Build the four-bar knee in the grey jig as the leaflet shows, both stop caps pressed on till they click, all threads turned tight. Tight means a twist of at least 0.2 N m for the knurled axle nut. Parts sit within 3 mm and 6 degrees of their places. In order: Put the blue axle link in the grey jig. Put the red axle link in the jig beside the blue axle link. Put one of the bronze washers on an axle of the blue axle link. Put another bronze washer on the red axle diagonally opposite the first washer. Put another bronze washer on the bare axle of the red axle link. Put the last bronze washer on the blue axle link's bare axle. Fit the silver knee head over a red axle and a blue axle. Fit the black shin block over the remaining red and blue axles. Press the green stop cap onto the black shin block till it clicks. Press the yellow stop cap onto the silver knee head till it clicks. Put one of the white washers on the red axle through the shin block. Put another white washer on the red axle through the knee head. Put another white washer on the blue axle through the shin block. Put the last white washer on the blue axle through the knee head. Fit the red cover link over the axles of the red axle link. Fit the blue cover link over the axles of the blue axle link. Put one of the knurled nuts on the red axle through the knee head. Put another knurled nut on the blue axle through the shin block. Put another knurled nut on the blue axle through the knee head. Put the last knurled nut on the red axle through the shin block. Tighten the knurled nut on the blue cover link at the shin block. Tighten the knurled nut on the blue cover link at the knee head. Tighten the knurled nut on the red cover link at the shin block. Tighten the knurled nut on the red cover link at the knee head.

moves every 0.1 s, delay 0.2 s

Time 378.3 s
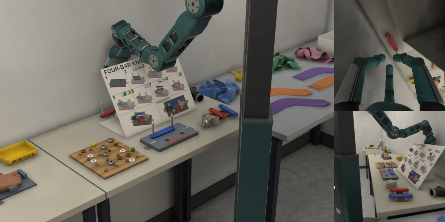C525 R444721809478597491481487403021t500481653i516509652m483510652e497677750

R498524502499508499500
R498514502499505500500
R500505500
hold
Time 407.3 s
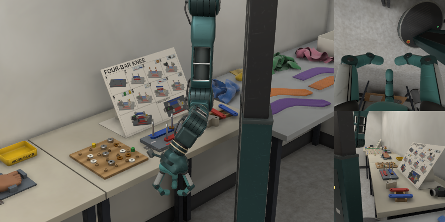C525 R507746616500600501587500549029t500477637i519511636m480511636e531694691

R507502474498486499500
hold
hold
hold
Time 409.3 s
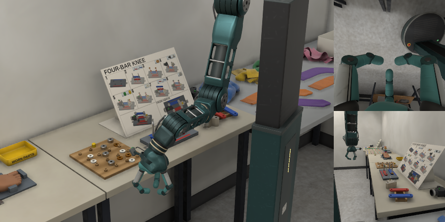C525 R489747624500600500595500532029t500477637i519511636m480511636e541691685

B477502435
B480502444
B483501454
B487501464
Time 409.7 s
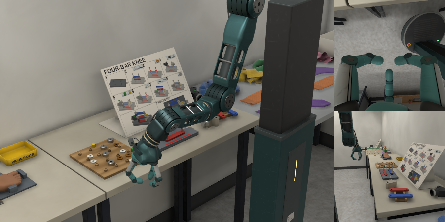C525 R484747637500600500599500511029t500477637i519511636m480511636e547691686

R500500500 B491501474
B495501485
R500500499 B499501491
B505501485
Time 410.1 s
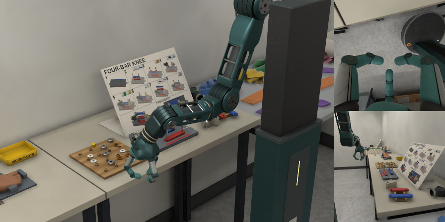C525 R482747644500600500600500502029t500477637i519511636m480511636e551691686

R499500501 B511500469
B517500451
B521499438
R499500503 B524499429
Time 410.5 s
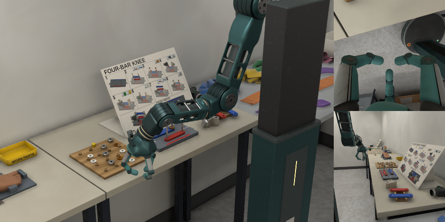C525 R478747651500600500600500496029t500477637i519511636m480511636e550691688

B525499426
B524499428
B522499435
B518499446
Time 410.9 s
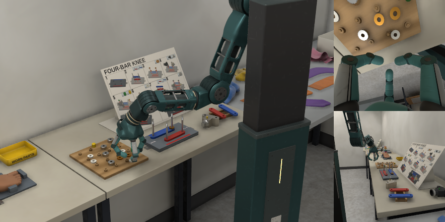C525 R467747683500600500597500477029t500477637i519511636m480511636e544691704

B513500462
B506500480
R501500497
hold
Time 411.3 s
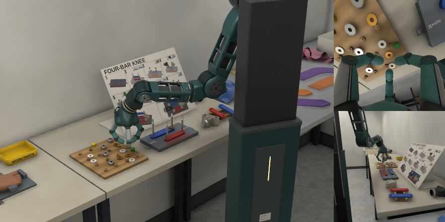C525 R463747705500600499593500463029t500477637i519511636m480511636e543691717

hold
hold
hold
hold
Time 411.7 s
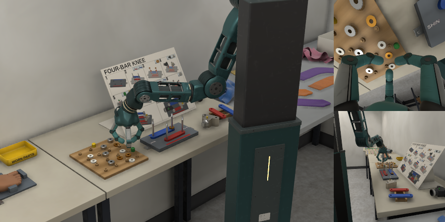C525 R463747704500600500593500463029t500477637i519511636m480511636e543691717

hold
R500499499
hold
hold
